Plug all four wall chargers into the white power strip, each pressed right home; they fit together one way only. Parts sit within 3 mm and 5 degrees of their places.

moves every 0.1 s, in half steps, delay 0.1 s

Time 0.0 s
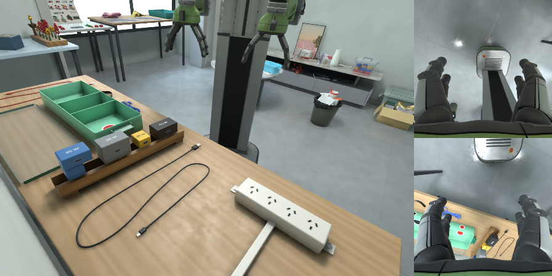C534 R480545470500600500596500472126t518426647i518574647m482574647r482426647e489510542 L552545449500600500404500528126t518574647i518426647m482426647r482574647e584510513

hold
R501500503 L501500503 B503499500
B509497500
R500500500 L500500500 B518493500
B528489500
B537485501
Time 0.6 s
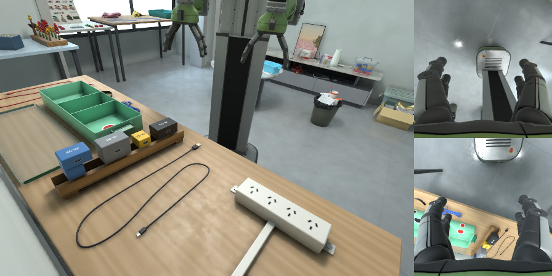C534 R478544467500600499596500472126t518426647i518574647m482574647r482426647e487510539 L550544446499600500404500528126t518574647i518426647m482426647r482574647e582510510

B545483501
B551481501
B556479500
B559477500
B561477501
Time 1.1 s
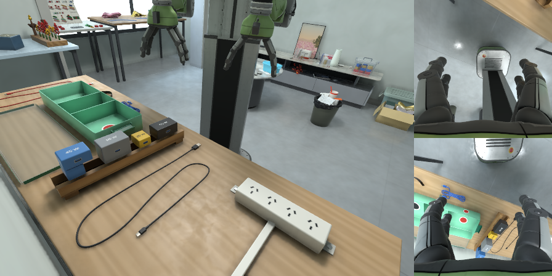C534 R461545445500600500596500472126t518426647i518574647m482574647r482426647e472510519 L533545423500600500404500528126t518574647i518426647m482426647r482574647e567510490

B562477501
B561477501
B558478500
B553480501
B548482501
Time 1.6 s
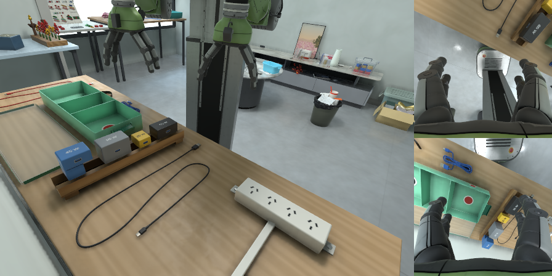C534 R441545417500600500596500472126t518426647i518574647m482574647r482426647e452510492 L513545396500600500404500528126t518574647i518426647m482426647r482574647e547510464

B541484501
B534487500
B524490500
B515494500
hold
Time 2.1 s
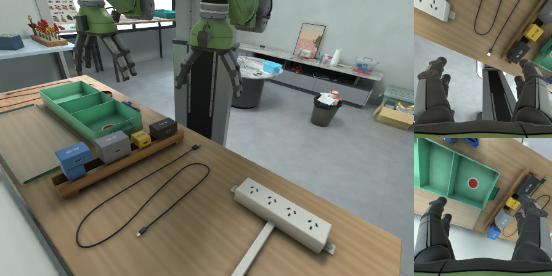C534 R429545402500600500596500472126t518426647i518574647m482574647r482426647e439510475 L501545381500600500404500528126t518574647i518426647m482426647r482574647e534510447

hold
hold
hold
hold
hold
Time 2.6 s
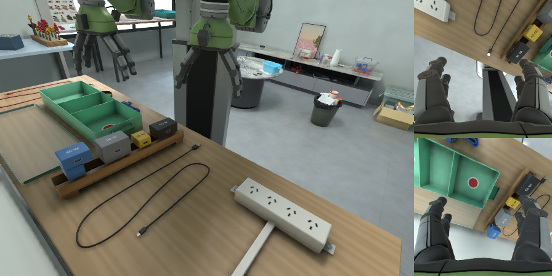C534 R430544402500600500596500472126t518426647i518574647m482574647r482426647e438510473 L502545381500600500404500528126t518574647i518426647m482426647r482574647e533510445

hold
hold
hold
R502500505 Lt500499500i500501500m500501500r500499500
R500510512495496502500 L495502502500502500500t500494500i500506500m500506500r500494500
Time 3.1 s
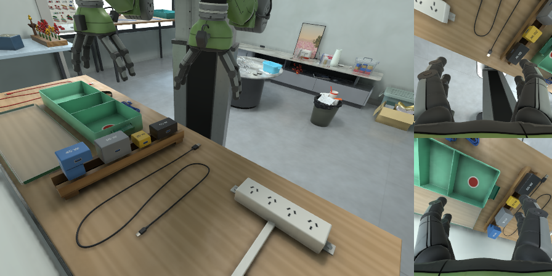C534 R429545402500600500596500472126t518426647i518574647m482574647r482426647e438510473 L501545381500600500404500528126t518574647i518426647m482426647r482574647e533510445

R496526523489492503500 L484506500500506500500t500488500i500512500m500512500r500488500
R492550544482488504500 L470512500500510500500t500489500i500512500m500512500r500488500
R489570562475484504500 L455518498500514500500t500491500i500511500m500511500r500489500
R489574567472482505500e529558625 L439526499500518500500t500494500i500511500m500511500r500489500e492508486
R491566563472482505500 L424532497499522502500t500495500i500511500m500511500r500489500
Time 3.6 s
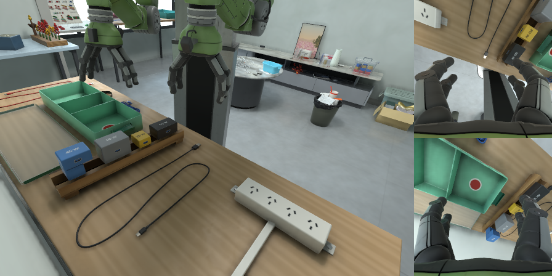C534 R427556411498599485598499482126t518426647i518574647m482574647r482426647e440523487 L494548380500600501406500535103t518560647i518441647m482441647r482559647e531511443

R495548547479486505500 L413538496499524502500t500495500i500511500m500511500r500489500
R498528529485490503500 L407540495499524502500t500493500i500511500m500511500r500489500
R499514511e515494527 L408542493499522502500t500492500i500511500m500511500r500489500e457518465
L411540492499522502500t500492500i500512500m500512500r500488500
L421534494499522502500t500491500i500505500m500505500r500495500
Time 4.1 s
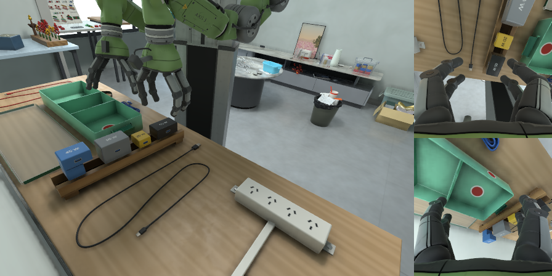C534 R426565419497596471600500491126t518426647i518574647m482574647r482426647e448526509 L471558379501600500416501554076t518550647i518458647m482458647r482542647e523515434

L434528496499522502500t500491500i500505500m500505500r500495500
R501500503 L448522499498520504500t500491500
L462516500498518504500t500500499
L475510500499514502500t500491499i500517497m500517497r500483497
L485506499499508502500t500498500i500501500m500501500r500499500
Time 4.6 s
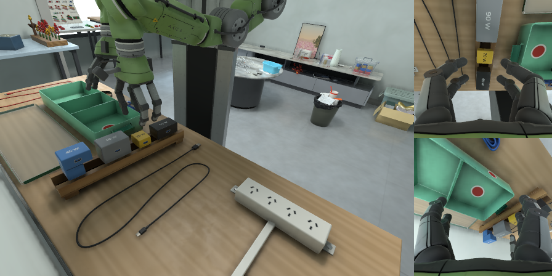C534 R426565419497596471600500491126t518426647i518574647m482574647r482426647e448525509 L457565378501600500427501568060t518540647i518464647m482464647r482536647e514517428

Lt500491499i500509498m500509498r500491498
Lt500500501i500492501m500492501r500508501
hold
Lt500502501
Li500497500m500497500r500503500
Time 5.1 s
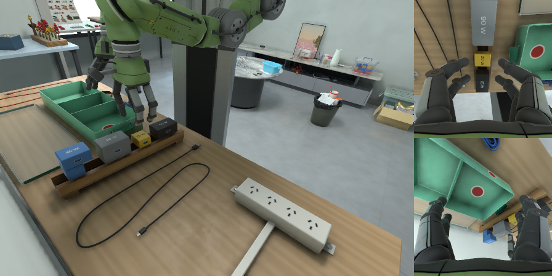C534 R426565419497596471600500491126t518426647i518574647m482574647r482426647e448525509 L455565378500600500428500569053t518535647i518466647m482466647r482534647e512518427

hold
hold
L501498503
R502498501
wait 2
L502500501
L504506502
L504516500
L504528500
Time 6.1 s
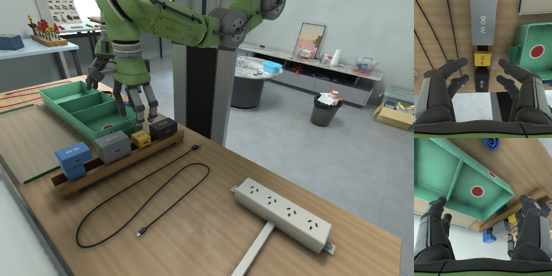C534 R426565419497596471600500491126t518426647i518574647m482574647r482426647e448525509 L455566378500600500428500569055t518535647i518464646m482464646r482536646e513518428

L505540503502500501500
L505548503
L504550502
L502546501
L502538501
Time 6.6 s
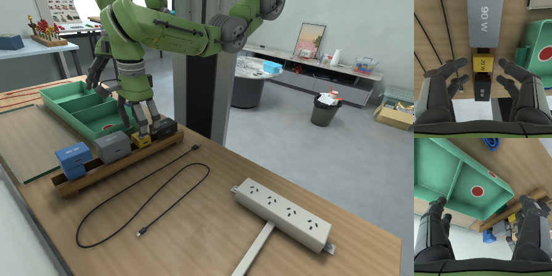C534 R426565419497596471600500491126t518426647i518574647m482574647r482426647e448525509 L456576378500600501428500569055t518535647i518464646m482464646r482536646e514522428

L502526501t500494499i500505500m500505500r500495500
L502516501t500488499i500511500m500511500r500489500
L502508501t500488499i500512500m500512500r500488500
Lt500498500i500503500m500503500r500497500
L502502501t500496498i500507498m500506498r500494498
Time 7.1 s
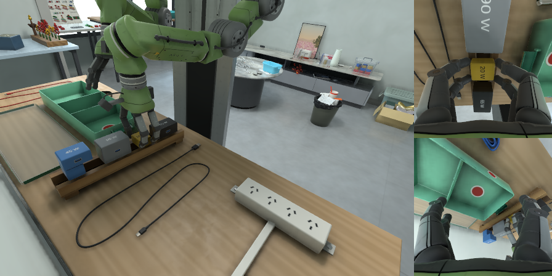C534 R426565419497596471600500491126t518426647i518574647m482574647r482426647e448525509 L456583378500600500428500569040t518527647i518471647m482471647r482528647e514525429

Lt500492497i500513496m500511496r500489496
Lm500512497r500488497
hold
Lt500492498
L502490501t500488497i500517495m500516496r500484496
L502472501t500487497i500519495m500517495r500482495
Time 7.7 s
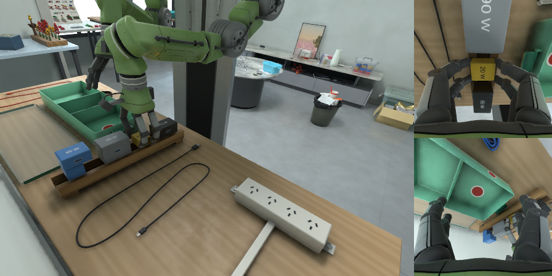C534 R426565419497596471600500491126t518426647i518574647m482574647r482426647e448525509 L456583378500600500428500569039t518527646i518472646m482472646r482528646e514525429

L504460497500498500500
L510460494500494500500m500517495
L522472489500484500500
L537486482500472500500
L555496471501462498500
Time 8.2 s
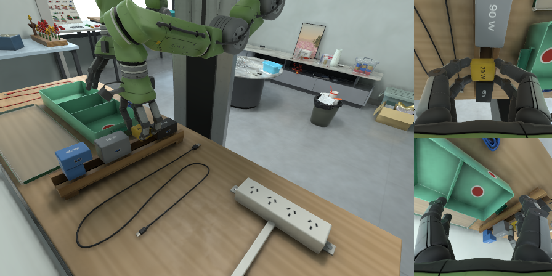C534 R426565419497596471600500491126t518426647i518574647m482574647r482426647e448525509 L458575377499600500424499566038t519526646i518472646m482473646r482527646e515522428

L569498460500454500500
L585500453500450500500
L594500449498448499500
L599498447499448497500
L600498445499450497500
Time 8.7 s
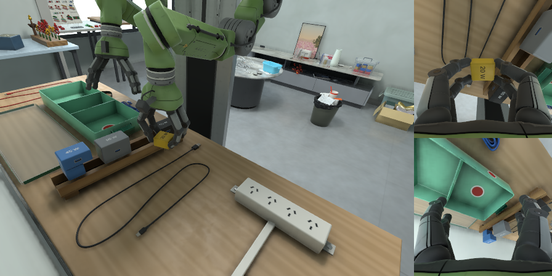C534 R426565419497596471600500491126t518426647i518574647m482574647r482426647e448525509 L477575366499600500405499530038t519526646i518472646m482473646r482527646e521524429

L599498444500450500500
L599500444498450499500
L601500444499450497500
L600500445499450497500
L599498444498448499500
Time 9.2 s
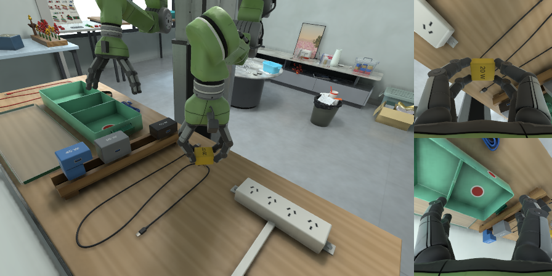C534 R426565419497596471600500491126t518426647i518574647m482574647r482426647e448525509 L503575352499600500401499485038t519526646i518472646m482473646r482527646e526524424

L599498444498448499500
L595498447499450497500
L589498450499450497500
L578500458498452499500
L562504466498458499500
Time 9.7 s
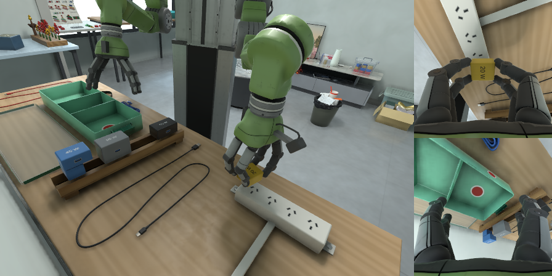C534 R426565419497596471600500491126t518426647i518574647m482574647r482426647e448525509 L528575338500600500418500443038t519526646i518472646m482473646r482527646e531523414

L545508477498466499500
L528510486500476500500
L515508493500488500500
Re500512500
hold
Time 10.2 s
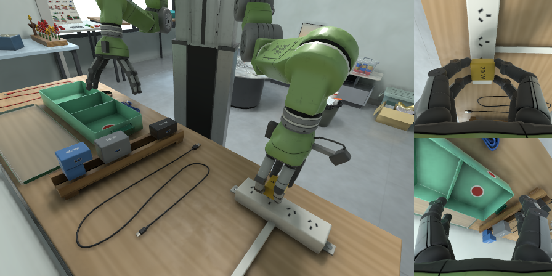C534 R426565419497596471600500491126t518426647i518574647m482574647r482426647e448525509 L539577332499600500436500423038t519526646i518472646m482473646r482527646e535523408

L498498504498500499500
hold
hold
L501500503500502500500t500481493i500529489m500527490r500473490
L500502504500506500500t500477491i500534486m500532487r500468487
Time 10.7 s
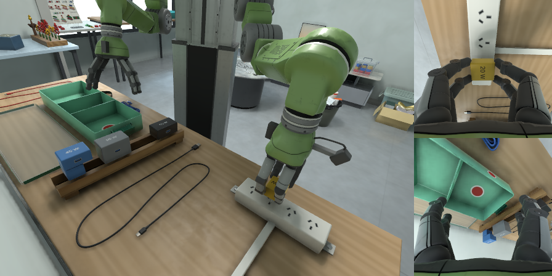C534 R426565419497596471600500491126t518426647i518574647m482574647r482426647e448526509 L539578332500600500437499423038t519526646i518472646m482473646r482527646e534523408

L499504506500508500500t500476491m500532487r500467487
L499506506i500534486m500532487
L501506503t500479492i500531488m500529489r500471489
L504504500t500484495i500525492m500522493r500478493
L504502502
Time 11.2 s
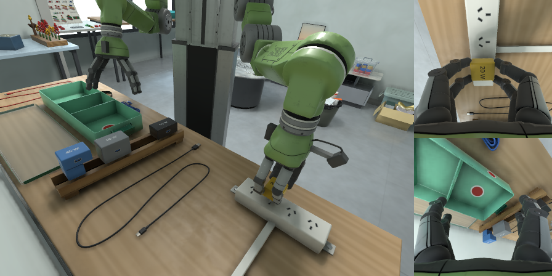C534 R426565419497596471600500491126t518426647i518574647m482574647r482426647e448526509 L539579332500600500434500425037t519526646i518472646m482473646r482527646e534524409

L499502506
L496502507t499480493i500530489m500527490r500472490
L494504503t499478491i500533486m500531488r500469487
L496504500t499476490i500535485m500532487r500467486
L500506500
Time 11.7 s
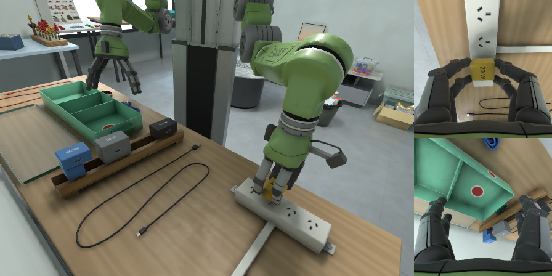C534 R426565419497596471600500491126t518426647i518574647m482574647r482426647e448526509 L539580332500600499434499425038t519526646i518472646m482473646r482527646e534524409

L502508501t500477491
L501510503t500479492i500532487m500530488r500470488
L501512503t500483494i500527491m500524492r500476492
L500514504t500481493i500530489m500527490r500473490
L502516505t500478492i500533487m500531488r500469488
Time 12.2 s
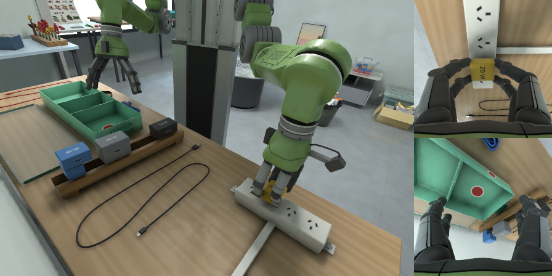C534 R426565419497596471600500491126t518426647i518574647m482574647r482426647e448526509 L539581332500600499434499425037t519526646i518472646m482473646r482527646e534525409

L502516505t500477491i500535486m500532487r500468487
L501516507
L501520507
L501524507
L500526509
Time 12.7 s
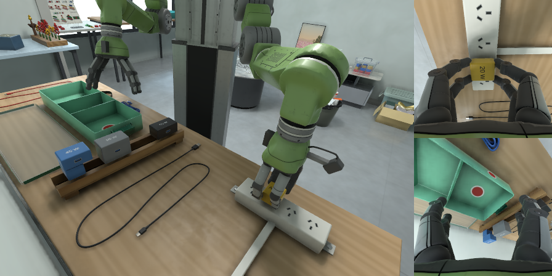C534 R426565419497596471600500491126t518426647i518574647m482574647r482426647e448526509 L539583332500600499434499425037t519525645i518472646m482473645r482526645e534525410

L500530509503500499500
L501532510
L501534510
L500532512
L500536513
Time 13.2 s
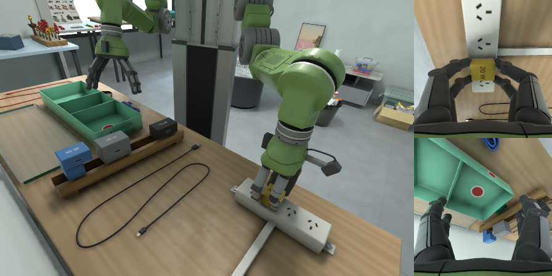C534 R426565419497596471600500491126t518426647i518574647m482574647r482426647e448526509 L539585332500600498433499425037t519526645i518472646m482474645r482527645e534526410

L500540513
L501546514
L501550514
L502504496500500500500
hold
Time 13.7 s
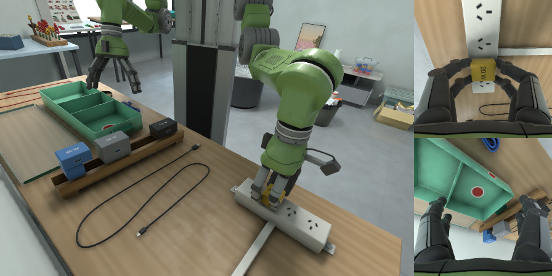C534 R426565420497596471600500491126t518426647i518574647m482574647r482426647e448526509 L539585332501600497433498426037t519526645i518473645m482475644r482527645e534526410

hold
hold
hold
hold
Lt499478492i500532488m500530489r500468488
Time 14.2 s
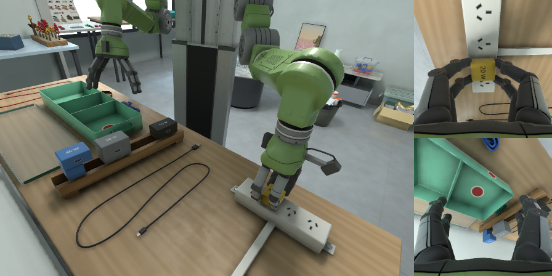C534 R426565419497596471600500491126t518426647i518574647m482574647r482426647e448526509 L539585332500600497433498426037t519526645i518473645m482474645r482527645e534526411

Lt500489497i500516496m500515496r500484496
L502508496t500501500i500501500m500501500r500500501
Li500499500m500499500r500501500
L501506498t500502500i500499500m500499500r500502500
L501504498t500502500i500499500m500499500r500502500
L501496498t500503500i500498500m500498500r500503500
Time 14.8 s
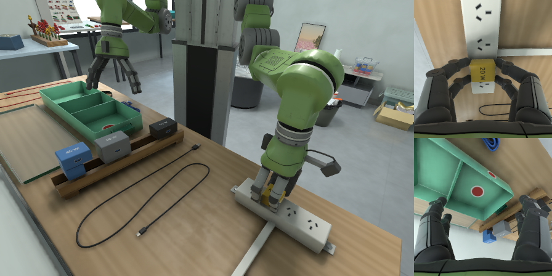C534 R426565419497596471600500491126t518426647i518574647m482574647r482426647e448526509 L539585332500600497433498425042t519528646i518469646m482471645r482529646e534526410

L497476501t500506500i500495500m500494500r500505500
L494454503500504500500t500506501i500495501m500493501
L482434508500512500500m500495502
L468428512500520500500t499502501i500499501m500498501r500502501
L449442518500530500500
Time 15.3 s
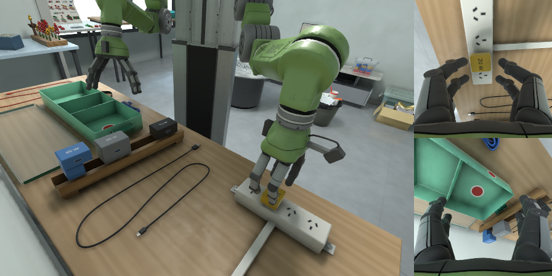C534 R426565419497596471600500491126t518426647i518574647m482574647r482426647e448526509 L537575332500600497429498429055t519535646i518464647m482464647r482534646e534524411

L433462523503540499500
L416480529503546499500
L401492535503546499500
L395500538502546501500
L391500536502546501500
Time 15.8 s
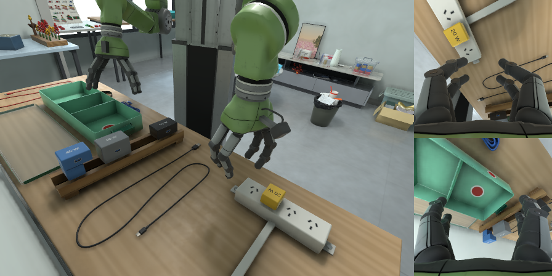C534 R426565419497596471600500491126t518426647i518574647m482574647r482426647e448526509 L516568339501600498409500459055t518535647i518465647m482465646r482535647e528521415

L391498536502548501500
L390500538502548501500
L390500538502546501500
L391500536500546500500
L391498536499546502500
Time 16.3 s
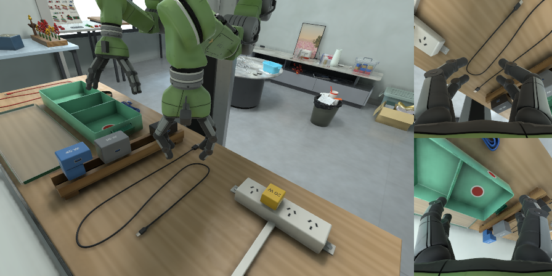C534 R426565419497596471600500491126t518426647i518574647m482574647r482426647e448526509 L488568348501600499400501500054t518535647i518465647m482465646r482535647e521520418

L391498536501546503500
L391498536502546501500
L394498536502548501500
L401498535502548501500
L409498533501546503500
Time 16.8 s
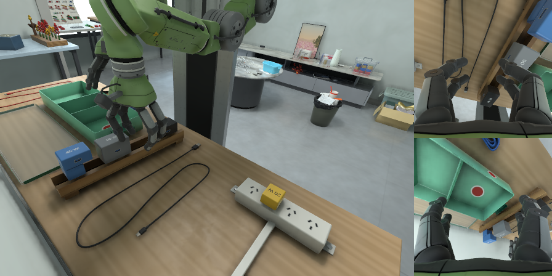C534 R426565419497596471600500491126t518426647i518574647m482574647r482426647e448526509 L459568357501600500409501542054t518535647i518465647m482465646r482535647e509518416

L424500527501540503500
L441498520499536502500
L463498514499526502500
L478498511502516501500
hold
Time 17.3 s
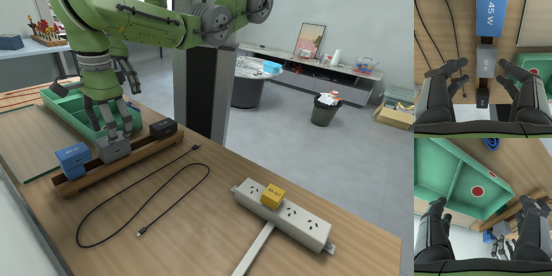C534 R426565419497596471600500491126t518426647i518574647m482574647r482426647e448526509 L443568363500600500427500568054t518535647i518465647m482465646r482535647e500515415

L497498501499502502500
hold
hold
L503506504
L503516506
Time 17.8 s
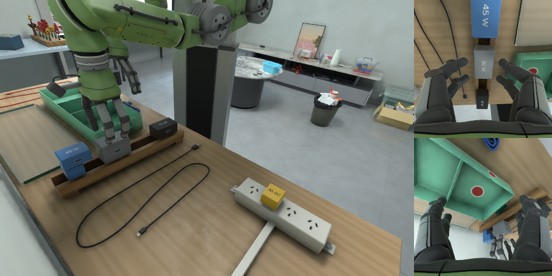C534 R426565419497596471600500491126t518426647i518574647m482574647r482426647e448526509 L442568363500600500428500569054t518535647i518465647m482465646r482535647e499514414

L503528506
L503536504
L502534501
L502526501t500497500i500503500m500503500r500497500
L502516501t500491500i500509500m500508500r500491500
